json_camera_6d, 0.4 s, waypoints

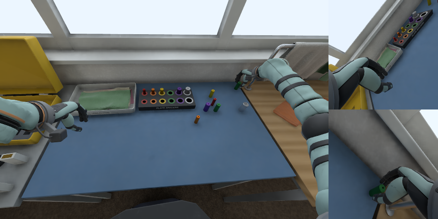R 424 -147 698, -4 56 82, -3 -83 56, 33, tips 13 17 105, 18 62 105, 3 62 106. L -260 44 387, -3 61 79, -4 79 -61, 20, tips 13 -23 105, 18 -55 105, 3 -56 105. Base. Head -8 38. Camera 491, 4 -61 -79
{"right": {"position": [0.424, -0.147, 0.698], "rotation": [-0.999, 0.004, -0.047, -0.029, -0.826, 0.563], "gripper": 0.033, "thumb": [0.013, 0.017, 0.105], "index": [0.018, 0.062, 0.105], "middle": [0.003, 0.062, 0.106]}, "left": {"position": [-0.260, 0.044, 0.387], "rotation": [0.999, 0.051, 0.002, -0.039, 0.793, -0.609], "gripper": 0.020, "thumb": [0.013, -0.023, 0.105], "index": [0.018, -0.055, 0.105], "middle": [0.003, -0.056, 0.105]}, "base": [0.000, 0.000, 0.000], "head": [-0.141, 0.663]}

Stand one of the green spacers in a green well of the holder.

{"right": {"position": [0.422, -0.147, 0.698], "rotation": [-0.999, 0.004, -0.046, -0.029, -0.825, 0.564], "gripper": 0.026, "thumb": [0.013, 0.022, 0.105], "index": [0.018, 0.058, 0.105], "middle": [0.003, 0.058, 0.106]}, "left": {"position": [-0.260, 0.044, 0.387], "rotation": [0.999, 0.051, 0.002, -0.039, 0.793, -0.609], "gripper": 0.020, "thumb": [0.013, -0.022, 0.104], "index": [0.018, -0.055, 0.105], "middle": [0.004, -0.056, 0.105]}, "base": [0.000, 0.000, 0.000], "head": [-0.143, 0.664]}
